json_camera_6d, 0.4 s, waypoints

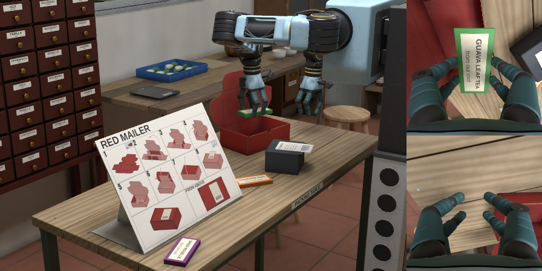R 395 -92 2171, -6 96 26, -73 14 -67, 30, tips 18 -23 131, 19 23 131, -19 23 131, -19 -23 131. L 176 -91 2046, 6 94 34, 48 27 -83, 50, tips 18 33 131, 19 -33 131, -19 -33 131, -19 33 131. Base. Camera 739, -1 -94 -33
{"right": {"position": [0.395, -0.092, 2.171], "rotation": [0.679, 0.234, -0.696, -0.732, 0.136, -0.668], "gripper": 0.030, "thumb": [0.018, -0.023, 0.131], "index": [0.019, 0.023, 0.131], "middle": [-0.019, 0.023, 0.131], "ring": [-0.019, -0.023, 0.131]}, "left": {"position": [0.176, -0.091, 2.046], "rotation": [0.877, -0.210, 0.433, 0.478, 0.273, -0.835], "gripper": 0.050, "thumb": [0.018, 0.033, 0.131], "index": [0.019, -0.033, 0.131], "middle": [-0.019, -0.033, 0.131], "ring": [-0.019, 0.033, 0.131]}, "base": [0.000, 0.000, 0.000]}

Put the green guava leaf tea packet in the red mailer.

{"right": {"position": [0.395, -0.092, 2.171], "rotation": [0.679, 0.234, -0.696, -0.732, 0.136, -0.668], "gripper": 0.030, "thumb": [0.018, -0.023, 0.131], "index": [0.019, 0.024, 0.131], "middle": [-0.019, 0.024, 0.131], "ring": [-0.019, -0.023, 0.131]}, "left": {"position": [0.188, -0.044, 2.114], "rotation": [0.748, -0.278, 0.603, 0.662, 0.239, -0.711], "gripper": 0.035, "thumb": [0.018, 0.027, 0.130], "index": [0.019, -0.022, 0.129], "middle": [-0.019, -0.021, 0.129], "ring": [-0.019, 0.023, 0.129]}, "base": [0.000, 0.000, 0.000]}
